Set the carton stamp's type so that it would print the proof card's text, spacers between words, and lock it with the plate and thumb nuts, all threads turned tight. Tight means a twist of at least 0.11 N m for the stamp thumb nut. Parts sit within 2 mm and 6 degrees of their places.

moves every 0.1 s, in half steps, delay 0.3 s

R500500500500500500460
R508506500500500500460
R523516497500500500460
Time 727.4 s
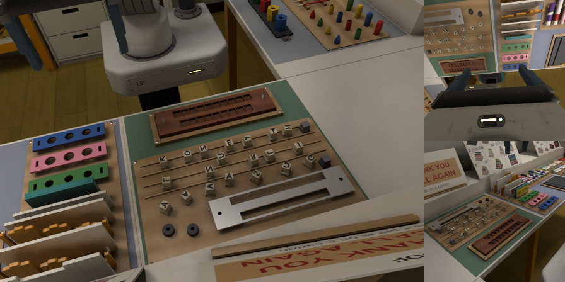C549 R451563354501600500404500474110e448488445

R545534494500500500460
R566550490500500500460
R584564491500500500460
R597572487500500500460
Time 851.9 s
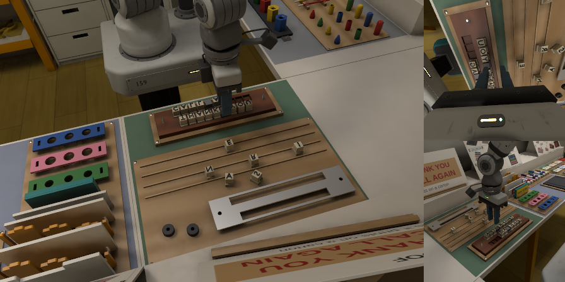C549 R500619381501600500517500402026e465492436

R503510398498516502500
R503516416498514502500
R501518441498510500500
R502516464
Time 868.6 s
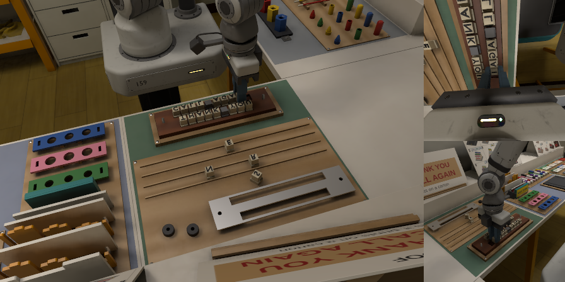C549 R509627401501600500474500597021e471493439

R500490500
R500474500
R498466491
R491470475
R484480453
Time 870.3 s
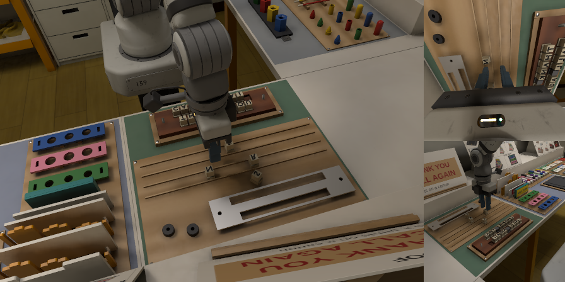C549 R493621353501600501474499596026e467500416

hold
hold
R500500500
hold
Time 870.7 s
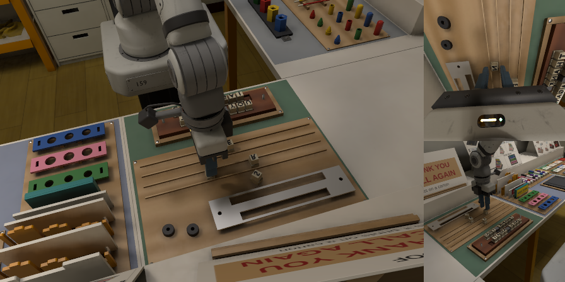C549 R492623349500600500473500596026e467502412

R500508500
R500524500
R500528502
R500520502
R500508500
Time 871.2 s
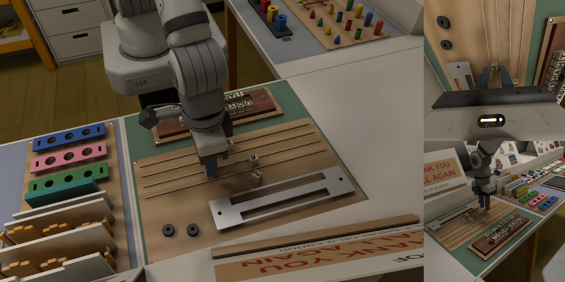C549 R492626349500600500473500596026e468503411

hold
hold
hold
R500500500500500500474
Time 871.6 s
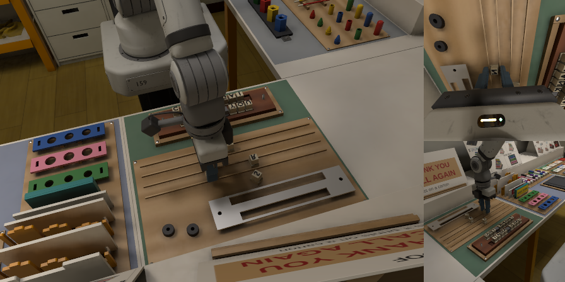C549 R492628349500600500474500596026e468504410

hold
hold
hold
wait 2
R500496502
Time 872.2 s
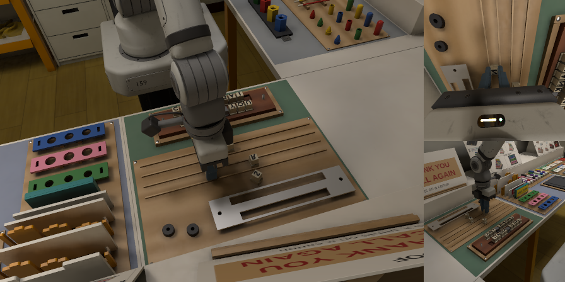C549 R492628349500600500474500596014e468504409

R500476502
R502456502
R507450516
R515460534
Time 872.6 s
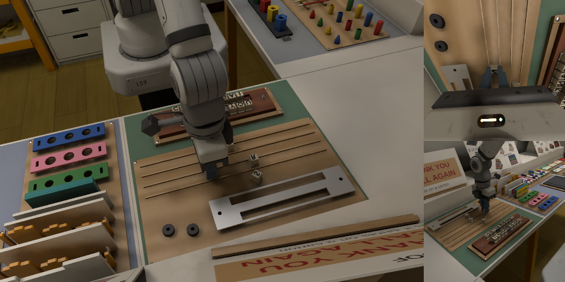C549 R492627349500600500474500596014e468503411

R525472561
R534480584
R542488602
R548496614
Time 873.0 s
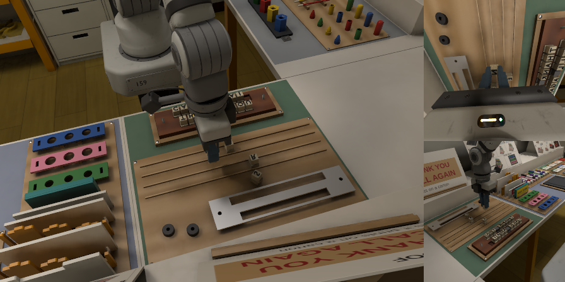C549 R494619354500600500474500596014e467500417

R548500620
R548500620500502498500
R543504608
R537508590
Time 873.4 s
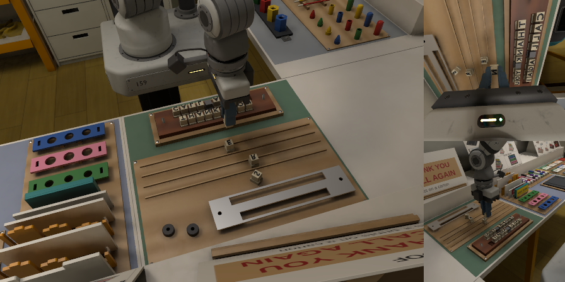C549 R505617380500600500473500596014e468493434

R528510566
R519512543
R509514523
R505512507
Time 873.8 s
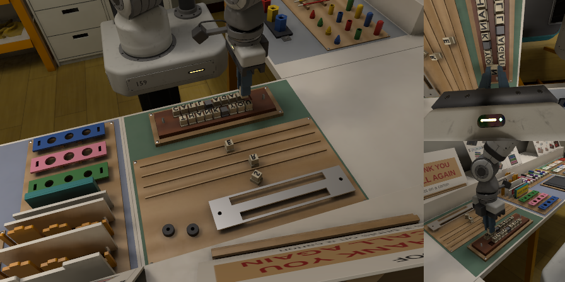C549 R513618399500600499474501597014e468491442

R502508500
R500504500
hold
hold
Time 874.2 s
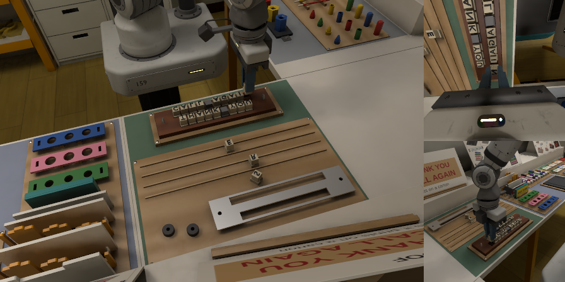C549 R514621402501600500474500597014e470491442

hold
R500508500
R500516500
R500516498
R500514498
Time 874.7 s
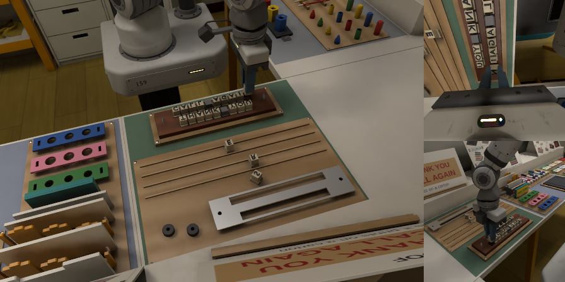C549 R514621402501600500474500597014e470491442

R500512500
R500510502
R500508500
R500510500
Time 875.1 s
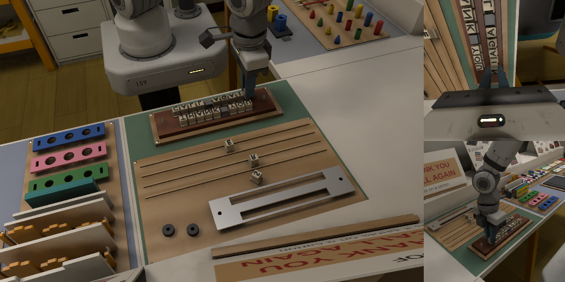C549 R514624402501600500474500597014e472492440

R500508500
hold
hold
hold
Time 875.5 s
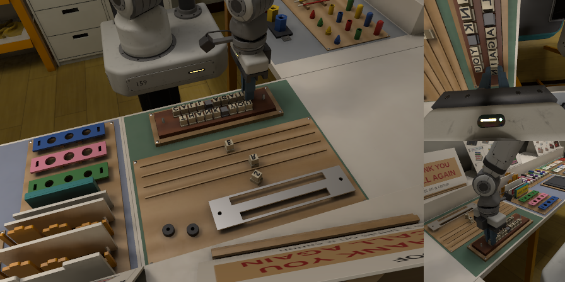C549 R514626402501600500474500597014e473493439

R500500500500500500512
hold
hold
hold
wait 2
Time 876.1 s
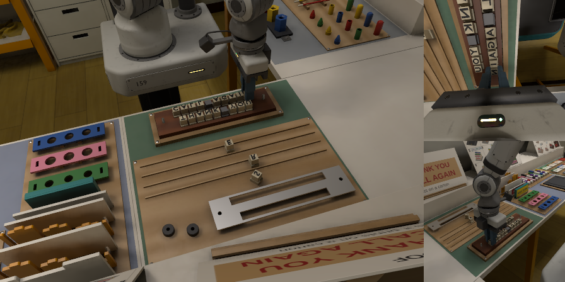C549 R514626402501600500474500597019e474493439

R500492500
R500480500
R500474500
R500480500
hold
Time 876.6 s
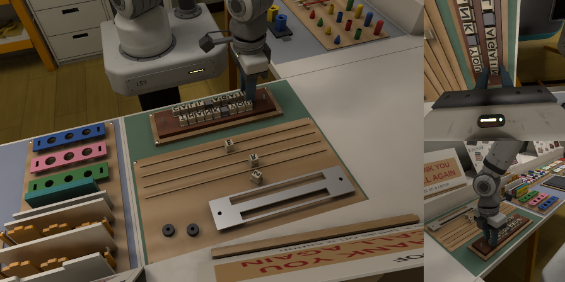C549 R514626402501600500474500597026e473493439

R500498500
hold
hold
R504490482500500500540
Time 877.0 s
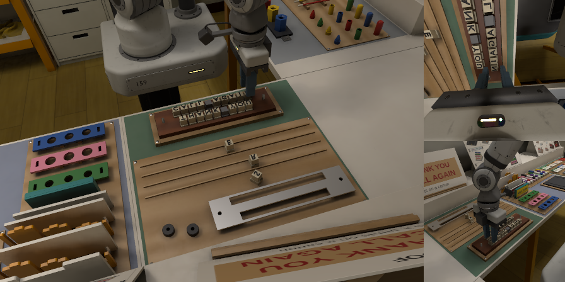C549 R514622402501600500474500597026e471492441

R509482463500500500540
R512484437500500500540
R517490416500500500540
R522496396500500500532
R524498385
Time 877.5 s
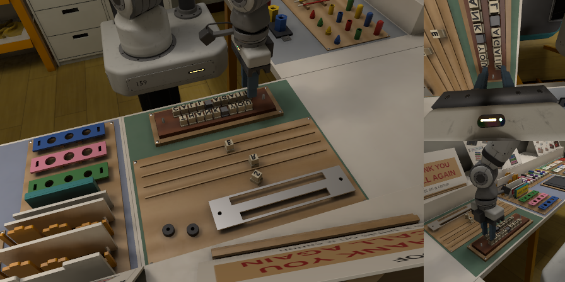C549 R515620396501600500474500597037e471493438

R526500379500500502500
R526502379
R526502379
R523502380
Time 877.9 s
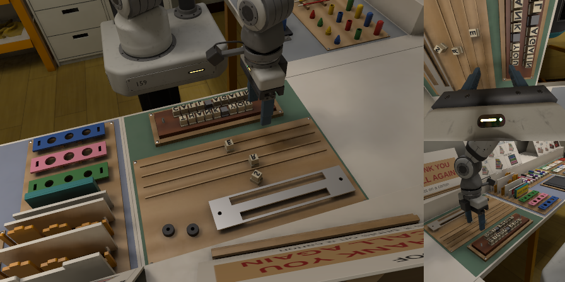C549 R519619377501600500474500597069e476497429

R523504392
R519508410
R515510434
R510510457
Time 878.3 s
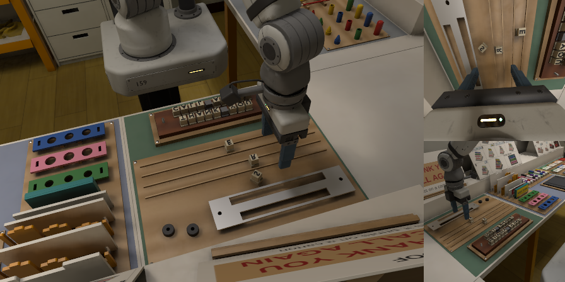C549 R524619351500600501474499597074e482507413

R505508479
R501508494
R500506500
R500504502
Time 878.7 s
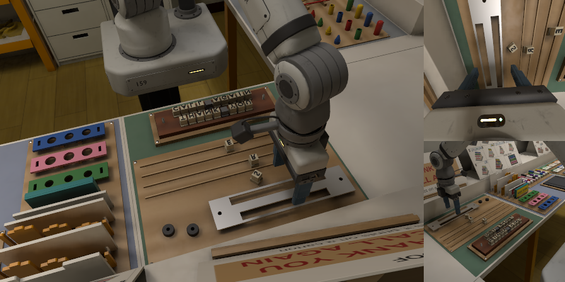C549 R527621336500600501474500597074e485515403

hold
hold
hold
R500514500
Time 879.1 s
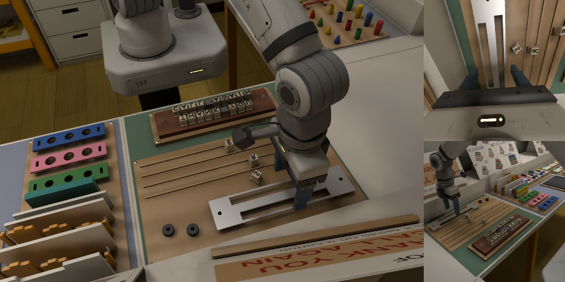C549 R527622335500600500474500597074e486516402

R500528500500498500500
R500530500
R500524500
R500514500
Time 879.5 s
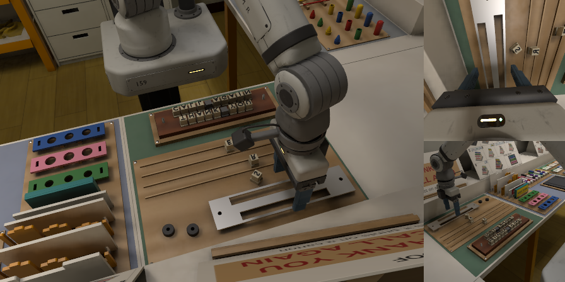C549 R527624335500600500474500597074e486517402

R500510500
hold
hold
hold
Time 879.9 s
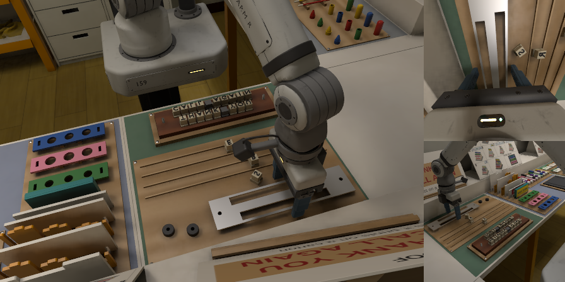C549 R527629335500600500473500596074e487519400

R500500502500500500460
R500500502500500500460
R500500500500500500460
R500498500500500500460
R500498500500500500460
R500500500500500500490
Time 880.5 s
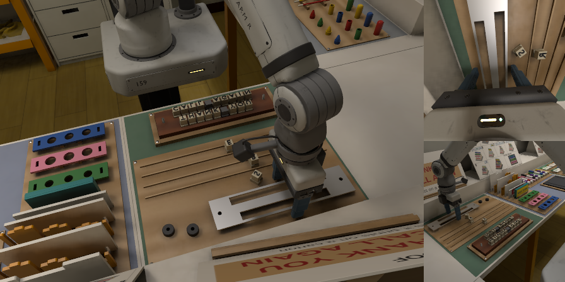C549 R527629335500600500473500596068e487519400

R500486500500500500490
R500462500500500500490
R496450507
R487460520
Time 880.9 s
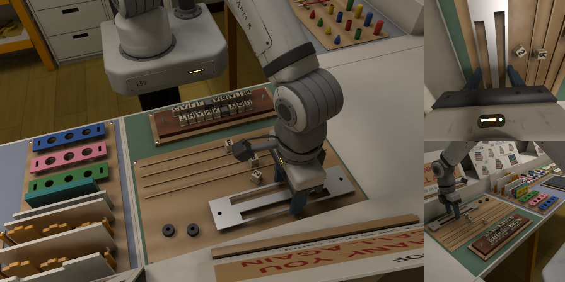C549 R527629335500600500473500596059e487519400

R476478542
R465488564
R456490582
R449494597
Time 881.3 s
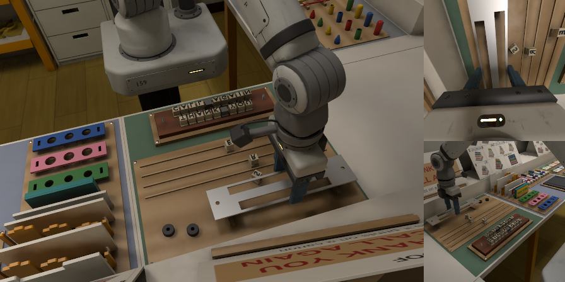C549 R526621337500600500473500596059e485515404

R445496604
R443496606
R443498604
R443500604
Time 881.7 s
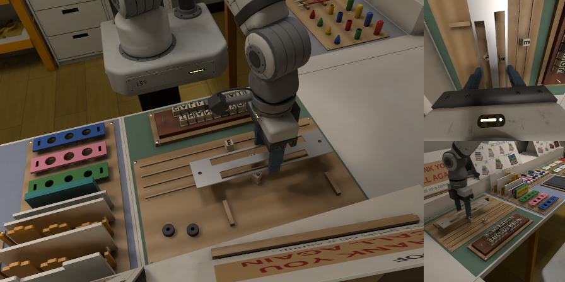C549 R518620353501600500473501596059e478504415

R447502599502502500500
R451504587
R462506567
R475508548
